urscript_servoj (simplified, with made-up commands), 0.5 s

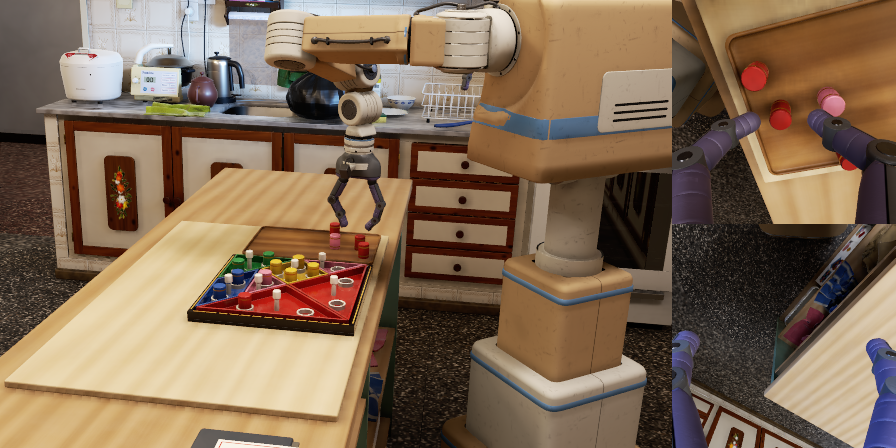R joints 125 1 -106 78 -84 36 74, 401 -90 1172, 0 0 -100, 0 100 0, 126, tips 0 -74 146, 0 74 147. L joints 90 51 -112 124 -71 -13 24, 288 317 921, -1 0 -100, 73 69 0, 36, tips 0 27 146, 0 -26 147. Torso joints 595. Base. Camera -1087 1094 1430, 84 -45 -31, -46 -89 3
right: servoj([2.1750, 0.0200, -1.8418, 1.3612, -1.4605, 0.6341, 1.2933])
right: rq_move(0)
right: set_thumb([0.000, -0.074, 0.146])
right: set_index([0.000, 0.074, 0.147])
left: servoj([1.5686, 0.8984, -1.9608, 2.1592, -1.2436, -0.2184, 0.4104])
left: rq_move(182)
left: set_thumb([0.000, 0.027, 0.146])
left: set_index([0.000, -0.026, 0.147])
set_torso([0.595])
set_base([0.000, 0.000, 0.0000])

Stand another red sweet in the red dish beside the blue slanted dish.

left: servoj([1.5237, 0.8383, -1.9618, 2.0966, -1.2073, -0.2395, 0.4051])
set_base([0.000, 0.000, -0.0001])
